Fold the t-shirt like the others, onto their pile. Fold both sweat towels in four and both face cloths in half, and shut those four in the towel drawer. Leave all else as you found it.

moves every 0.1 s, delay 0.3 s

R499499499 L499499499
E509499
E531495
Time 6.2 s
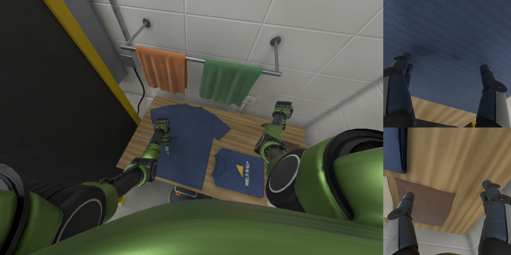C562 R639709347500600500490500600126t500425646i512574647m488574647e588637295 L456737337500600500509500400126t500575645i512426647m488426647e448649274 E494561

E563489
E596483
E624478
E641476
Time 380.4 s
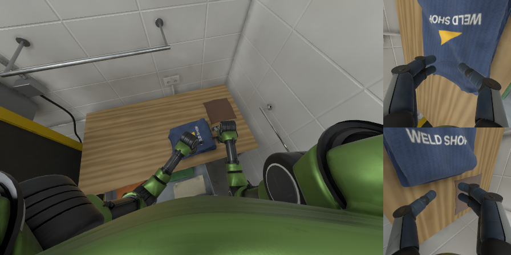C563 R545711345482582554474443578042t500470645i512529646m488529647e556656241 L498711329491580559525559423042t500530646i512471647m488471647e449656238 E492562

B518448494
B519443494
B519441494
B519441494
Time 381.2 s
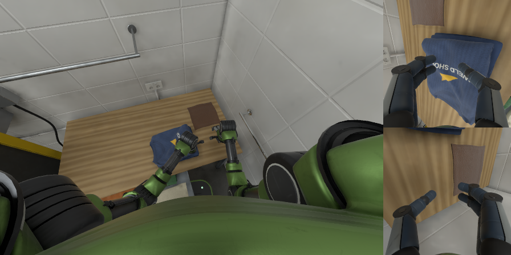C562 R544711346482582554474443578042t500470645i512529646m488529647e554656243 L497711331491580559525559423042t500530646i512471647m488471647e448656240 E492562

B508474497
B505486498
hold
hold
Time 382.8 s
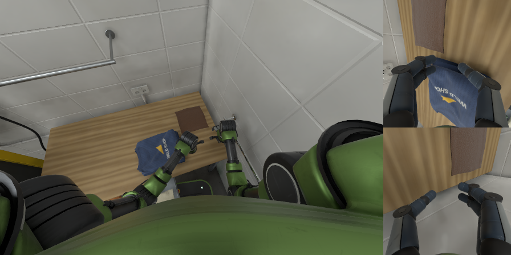C562 R545711347482582554474443578042t500470645i512529646m488529647e555656244 L498711331491580559525559423042t500530646i512471647m488471647e449656241 E492562

R491509528502500501500 L491509527502500501500
R487514539503500501500 L488515539503499501500
R486518544503500501500 L486518544503499501500
R486520544504500501500 L486520543503499502500
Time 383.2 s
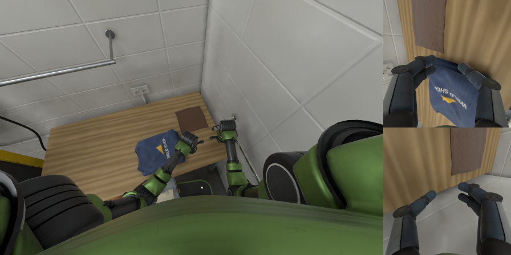C562 R545711347482582554474443578042t500470645i512529646m488529647e554656245 L498711332491580559525559423042t500530646i512471647m488471647e448656242 E492562

R486521542504500501500 L486521542503499502500
R487522540504500501500 L487522540503500502500
R487523538504500501500 L487524538504500501500
R486526538504500501500 L486526538504500501500
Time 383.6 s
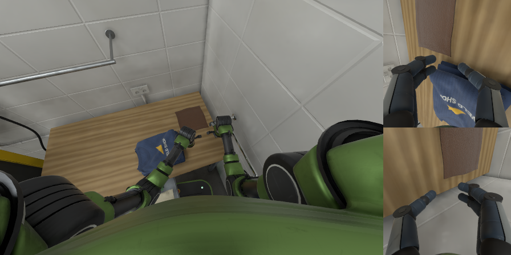C562 R540717362481580557475440576042t500470645i512529646m488529647e553656259 L493717346489578562525562426042t500530646i512471647m488471647e453654251 E492562

R486528538504500501500 L486529538504500501500
R487531536504500501500 L487531536504500501500
R488533534504500501500 L488534534504500501500
R490537529503500501500 L489537529503500501500
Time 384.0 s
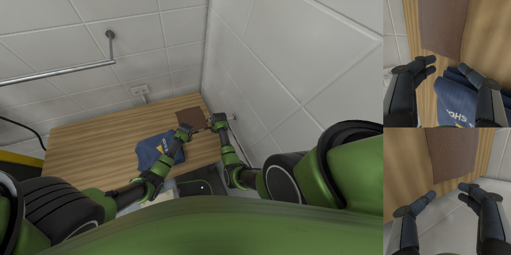C562 R536725375480577560476437573042t500470645i512529646m488529647e552654272 L489725359488576564524565428042t500530646i512471647m488471647e456652261 E492562

R491537524 L490537523
R494528515 L493528514
hold
hold
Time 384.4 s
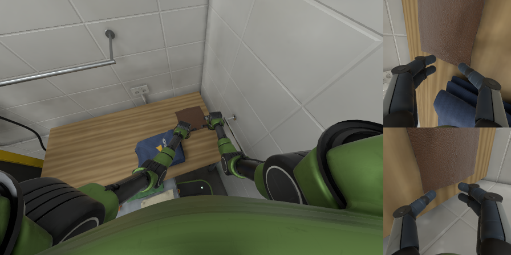C562 R533736386479575563476434571042t500470645i512529646m488529647e550649285 L486736370487573567523568431042t500530646i512471647m488471647e460647273 E492562

hold
hold
hold
hold
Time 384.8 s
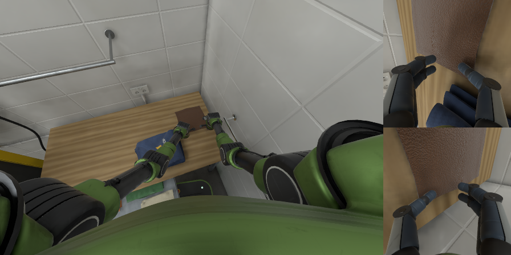C562 R531742388479574563477433571042t500470645i512529646m488529647e549647289 L484742372487573567523568431042t500530646i512471647m488471647e461644277 E492562

hold
hold
R499499498
hold
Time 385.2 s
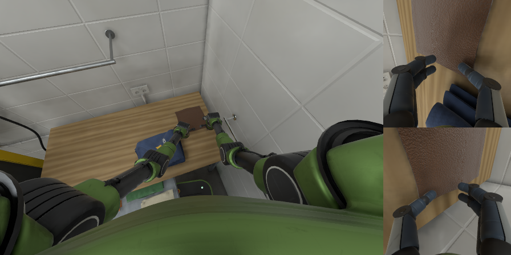C562 R531742389479574563477433571042t500470645i512529646m488529647e549647290 L484742373487573567523568431042t500530646i512471647m488471647e461644278 E492562

hold
hold
hold
hold
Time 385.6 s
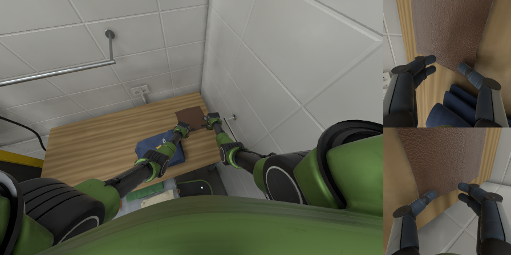C562 R531742389479575563477433571042t500470645i512529646m488529647e549647290 L484742373487573567523568431042t500530646i512471647m488471647e461644278 E492562

L500500499
R500500499
L500501499
hold
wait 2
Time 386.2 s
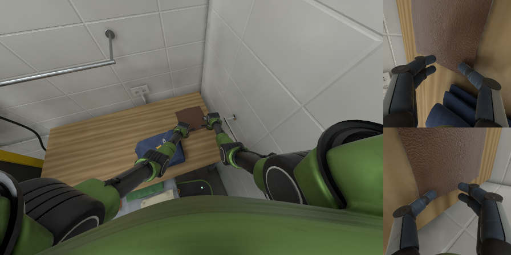C562 R531742389479574563477433571042t500470645i512529646m488529647e549647290 L485742373487573567523568431042t500530646i512471647m488471647e461644278 E492562

hold
R499500499 L499500499
hold
hold
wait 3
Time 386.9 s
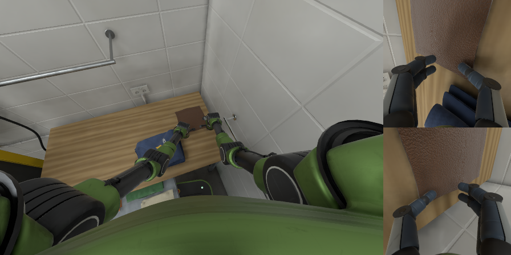C562 R531742389479574563477433571042t500470645i512529646m488529647e549647290 L484743373487573567523568431042t500530645i512471647m488471647e462644279 E492562

R500500498 L500500499
L500501499
R500501498
L499501499
hold
L499501499
R500500499
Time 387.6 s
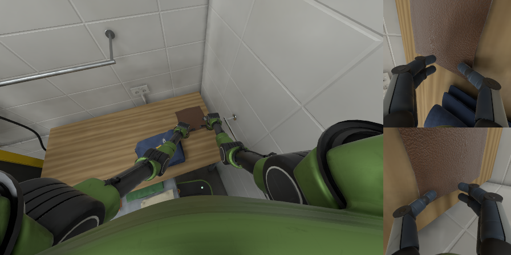C562 R531743389479574563477433571041t500470645i512529646m488529647e549647291 L485743373487573567523568431041t500529645i512471647m488471647e462643280 E492562

Lt500502501
R500501500t500499501 Lt500503501
L499501499
Lt500504501
R499500499
hold
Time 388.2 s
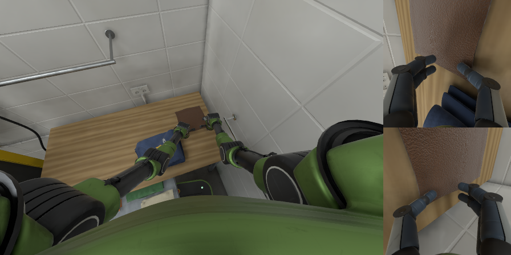C562 R531743389479574563477433571041t500471645i512529646m488529647e549647291 L485743373487573567523568431040t500528645i512471647m488471647e462643280 E492562

Rt500498500 Lt500505501
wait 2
R500500498t500497500 L500501498t500506501
R501500495499500500500 L500501495499500500500
R502500492498500500500 L502501491498500500500
R504500488497500499500 L503501487497500499500t500507501
R505500484496500499500 L504501483496500499500
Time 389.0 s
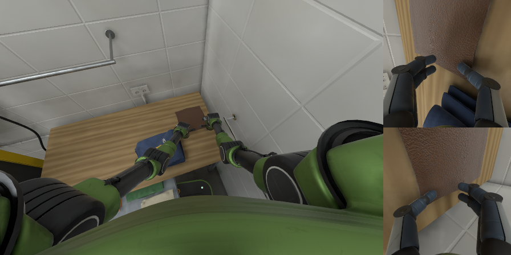C562 R531743389479575563476433571041t500471645i512529646m488529647e549647292 L485743373487573567523568431041t500528645i512471647m488471647e462643280 E492562

R506501481495500498500t500496501 L505501480495500498500
R506500479495500498500 L506502477494500498500t500507501
R507501477494500498500 L507502476494500498500t500508501
R507501477494500498500t500496501 L507502475494500498500
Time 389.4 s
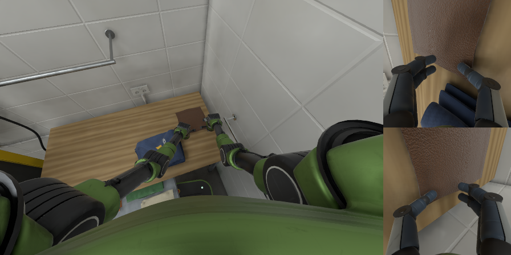C562 R533744385480577561476436573041t500471645i512529646m488529647e549648289 L486744370488575565524566428041t500529645i512471647m488471647e461644278 E492562

R508501477493500498500 L507502475494500498500
R507501480494500498500 L506502479494500498500
L504502485
Rt500495501
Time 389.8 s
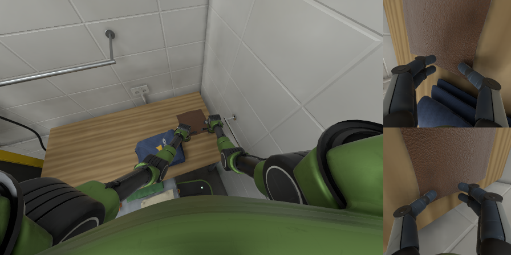C562 R535744379481581556475441577041t500471645i512529646m488529647e550650285 L488744363489579560525561425042t500530645i512471647m488471647e461647274 E492562

L500502495
hold
hold
R501501495499500499500 L500502494499500500500
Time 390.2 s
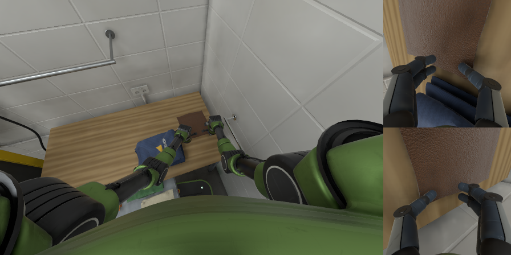C562 R536744375482583552474445579041t500470645i512529646m488529647e550651282 L489744359490582557526557422042t500530645i512471647m488471647e460648271 E492562

R504501488497500499500 L502502487497500499500
R506501482496500498500 L505502481495500499500
R507501478495500498500 L506502477494500498500
R507501476494500498500 L507502476494500498500
R508501476494500498500t500495501 L507502475494500498500t500506501
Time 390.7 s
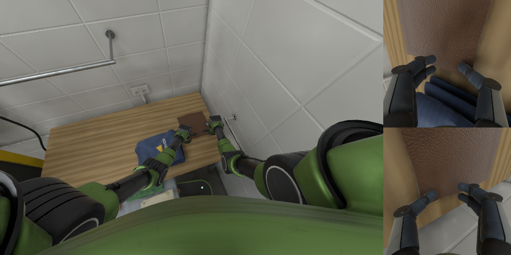C562 R536744373483584551473446580041t500471645i512529646m488529647e550651281 L490744358491583555527556421042t500530645i512471647m488471647e460648270 E492562

R508501476493500498500 L507502475493500498500
R508502476493500498500 L507502475493500498500
R508502476493500498500t500495500 L507502475493500498500
R508502476494500498500 L507503475493500498500
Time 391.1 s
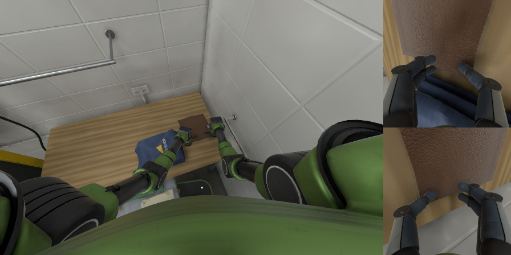C562 R539744366485588546472452583042t500470646i512529646m488529647e551652277 L492744351493586550528550418043t500531646i512471647m488471647e459650267 E492562

R508501476494500497500 L507502475493500498500t500505501
R508501476494500497500 L507502475494500498500t500504501
R507501476493500497500 L507502475494501498500
R507502476493500498500 L507503475494501498500
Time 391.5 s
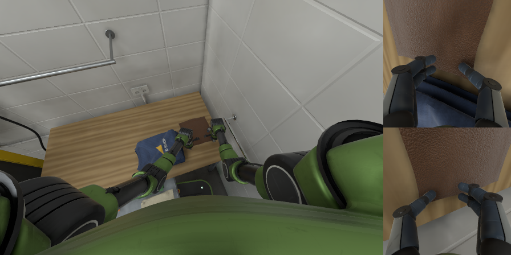C562 R542745358487591538471459587043t500469645i512529646m488529647e552654272 L495744343495590543529542414043t500531646i512471647m488471647e458651263 E492562

R507502476493500498500t500497501 L508502475493500498500
R508502477494500498500t500498501 L507502475493500498500t500503500
R508501476494500498500 L507502475493500498500
R508502476494500498500t500498501 L507502475493500497500
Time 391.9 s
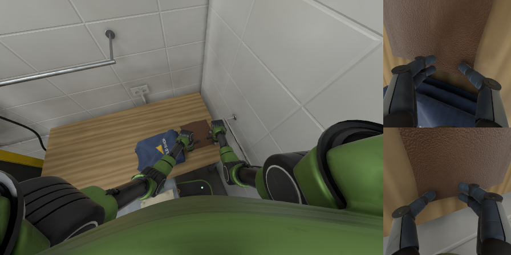C562 R544745351489594531470467589044t500468645i512529646m488529647e552654269 L497745336497593537530536412043t500531646i512471647m488471647e457652260 E492562

R508501476494500498500t500498501 L508502475493500497500
R508501476494500497500 L508502476494500498500t500502500
R508502476493501497500 L508502476494500498500
R508502476493501497500 L507502475494500498500t500501500
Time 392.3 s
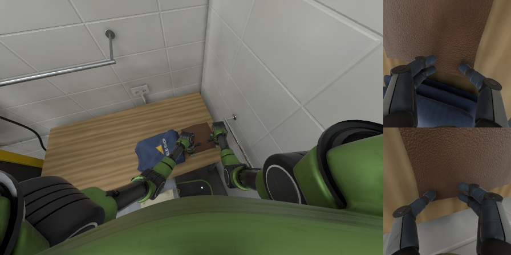C562 R546745345491596526469473591043t500469646i512529646m488529647e553655267 L499745329499595530530529409044t500532646i512471647m488471647e457653258 E492562

R508501478494500498500t500498500 L507502476494500498500
R507501479495500498500t500499500 L506502479494500498500
R506501482496500499500 L505502482495500498500t500501501
R504501486496500499500 L504502485496500498500
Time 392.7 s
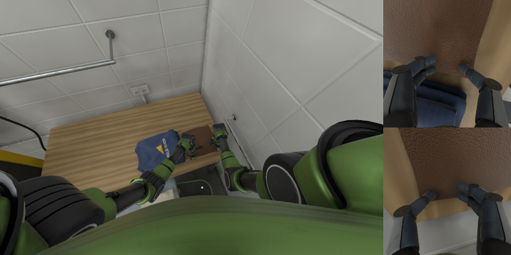C562 R549746337494598518469481593043t500469646i512529646m488529647e553655263 L502746321501597523531522408043t500531645i512471647m488471647e456653255 E492562

R503501490497500499500t500499500 L503501489497500499500t500501501
hold
hold
R500500498t500499500
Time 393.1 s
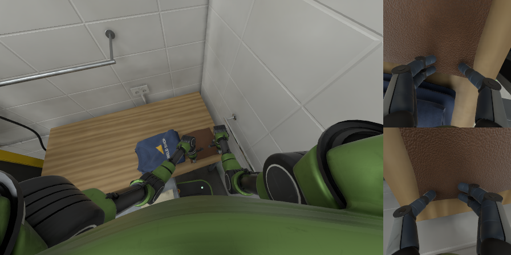C562 R550746332495599514469485594043t500469646i512529646m488529647e553656261 L503746317503598519532517407042t500530646i512471647m488471647e456654255 E492562

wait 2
R499492501499500500500t500499500 L498493501500501499500
R497485504498500499500 L496486504499501497500
R495485511497500499500 L494486510498501497500t500501500
R493489517496500498500t500501500 L492490517496500497500t500499499
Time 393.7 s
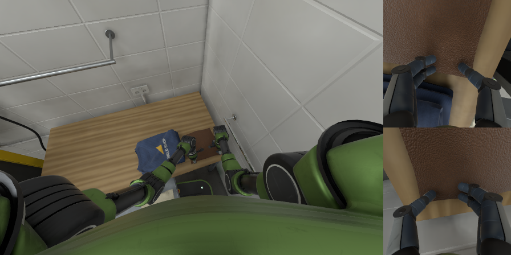C562 R551746331496599513469486594042t500470646i512529646m488529647e553656261 L504746316503598518532516406042t500530646i512471647m488471647e456654254 E492562

R491495523495500498500 L491495524496500498500
R490498528495500498500 L490498528495500498500
R490500528495500499500 L491500528495500498500
R491502526496500499500 L491502527495500499500
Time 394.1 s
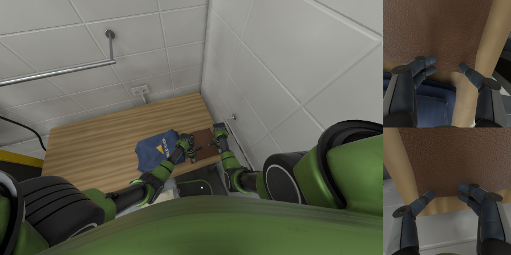C562 R549743334497599510468489594043t500469646i512529646m488529647e553655264 L502743318506599516531513406043t500531646i512471647m488471647e455654256 E492562

R492509522496500499500 L492509524496500499500
R493514518497500499500 L493514520497500499500
R495512512 L494513513498500499500
R497507506499500499500
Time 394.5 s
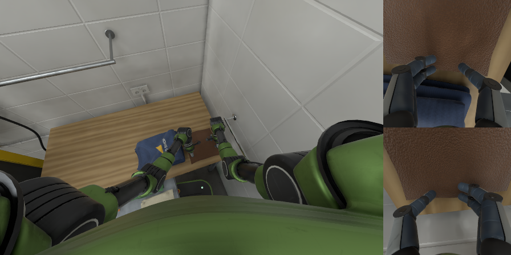C562 R547743342498600505468495595042t500470646i512529646m488529647e551652277 L500743326508599510531507405042t500530645i512471647m488471647e458650265 E492562

hold
hold
R500499498500500500500
hold
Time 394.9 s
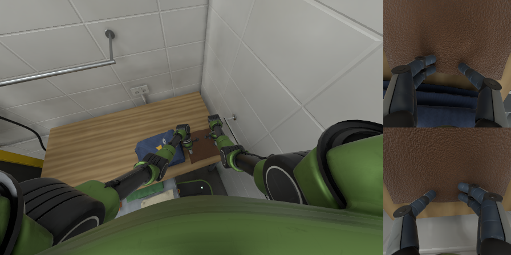C562 R545747347500600502468498595042t500470646i512529646m488529647e549648287 L498747331509599507531504405042t500530645i512471647m488471646e460646275 E492562

hold
hold
R499500499 Lt500499501
R499501499 L500501499
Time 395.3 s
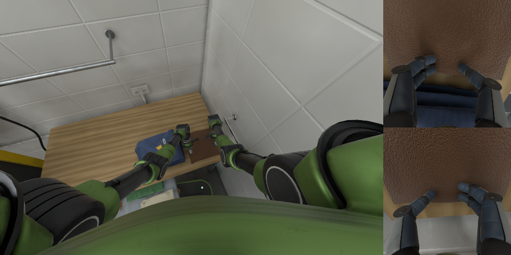C562 R545747347500600502468498595042t500470646i512529646m488529647e549648288 L498747332509599507531504405042t500530645i512471647m488471646e460646276 E492562

R499502499 L500502499
R500502499 L500502499
R500503499
hold
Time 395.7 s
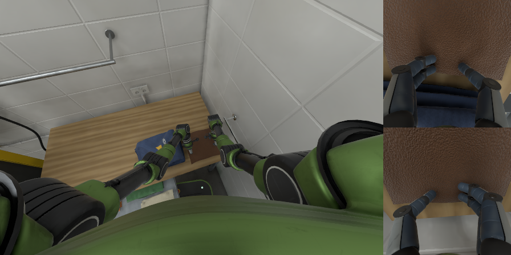C562 R545747347500600502468498595042t500470646i512529646m488529646e549648288 L498747332509599507531504405042t500530646i512471647m488471646e460646276 E492562

hold
hold
L500502499
Lt500500499
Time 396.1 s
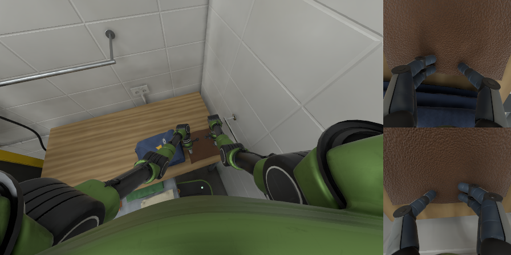C562 R545748347500600502468498595042t500470645i512529646m488529646e549648289 L498747332509599507531503405042t500530646i512471647m488471646e461645277 E492562

Rm500501501
Ri500501501
Lt500501500m500501500
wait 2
Rt500505500i500495500m500495500 Lt500496500i500505500m500505500
hold
Ri500494500m500495500
Rt500505500i500494500m500495500 Lt500496501i500505500m500504500
R500501498t500505500i500495500m500495500 L499502499i500505500m500504500
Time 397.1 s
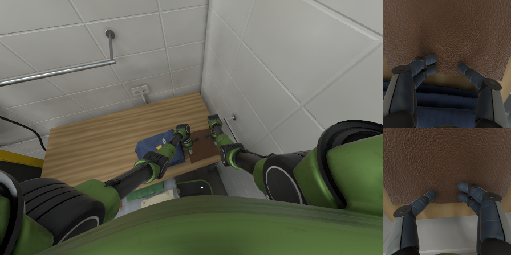C562 R545748348500600502468498595039t500471645i512528647m488527647e549648289 L498748332509599507531504405040t500529645i512473647m488472646e461645277 E492562

Rt500505500i500494500m500495500 Lt500496500i500505500m500504500
Rt500505500i500494500m500495500 Lt500495500i500505500m500504500
Rt500505500i500494500m500495500 Lt500495500i500505500m500504500
Rt500505500i500494500m500495500 L499501500i500505500m500504500
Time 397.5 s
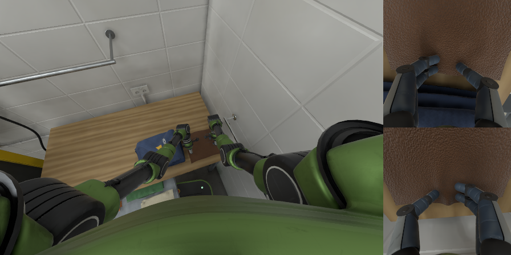C562 R545748348500600502468498595028t500477645i512522647m488522647e549648289 L498748332509599507531504405031t500525645i512479647m488476646e461645277 E492562

Rt500505500i500494499m500495500 Lt500496500i500505500m500504500
Rt500505500i500493499m500495500 Lt500495500i500505500m500504500
Rt500505500i500493499m500495500 L500502499i500505500m500504500
Rt500505500m500494500 Lt500496500i500505500m500504500
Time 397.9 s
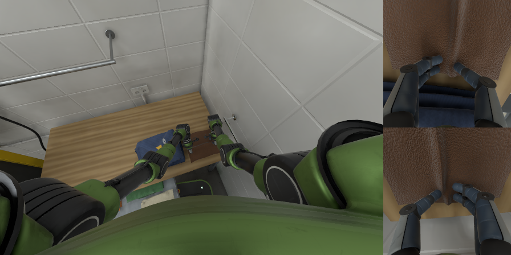C562 R545748348500600502468498595019t500482646i512518647m488518647e549648289 L498748332509599507531504405022t500521645i512484647m488480646e461645277 E492562

Rt500505500i500494500m500494500 Lt500496500i500505500m500504500
Rt500505500i500494500m500494500 L499501498t500496500i500505500m500505500
Rt500505500i500494500m500494500 Lt500496500i500505500
Rt500506500i500493500m500494500 L499502498t500496500i500505500m500505500
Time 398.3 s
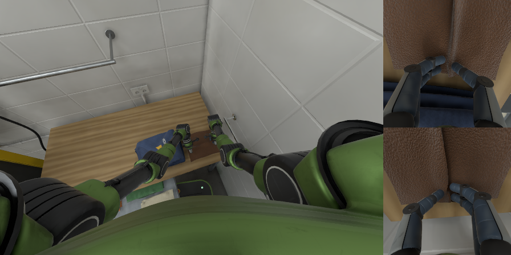C562 R545748348500600502468498595009t500487645i512513647m488513647e549648289 L498748332509599507531504405014t500517645i512489647m488482646e461645277 E492562

Rt500501499i500493499m500493499 Lt500496500i500506500m500505500
R500502498t500501499i500492499m500492499 Lt500495500i500507499m500506500
R500502498t500509496i500492496m500493497 Lt500498499i500503498m500502499
Rt500516494i500489495m500490495 L499502498t500491496i500508496m500507497
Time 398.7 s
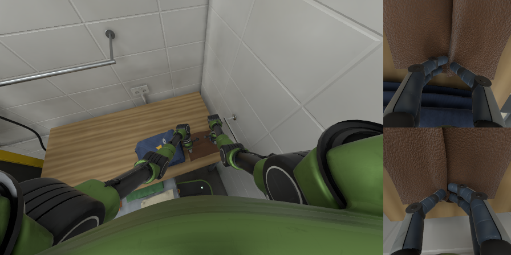C562 R545747348500600502468498595004t500489647i512509648m488509648e549648289 L498747333509599507531504405008t500514646i512493648m488484647e461645277 E492562

Rt500521491i500486493m500487493 Lt500485493i500513494m500512495
Lt500482492i500515493m500515494
hold
Lm500508497
